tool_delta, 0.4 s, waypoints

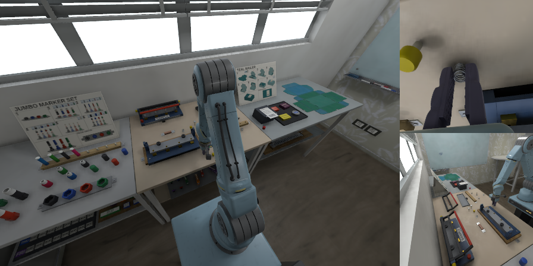R 28 650 470, 0 100 1, -92 1 -39, 14. Head -23 46. Camera 669, 0 72 70, 100 0 0

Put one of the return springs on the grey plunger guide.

R496501474500500500496 E500500
